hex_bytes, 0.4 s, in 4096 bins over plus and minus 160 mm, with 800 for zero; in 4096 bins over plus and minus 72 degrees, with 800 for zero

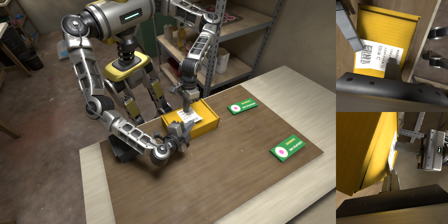R 61 548 388, 59 25 77, -22 -87 45, 0. L 45 558 477, -7 98 -21, -44 16 89, 0. Base. Camera 662, -5 77 64, 100 7 0

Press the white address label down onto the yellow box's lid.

8008008007FF8057FFDBB800800800800800800FFF800800800
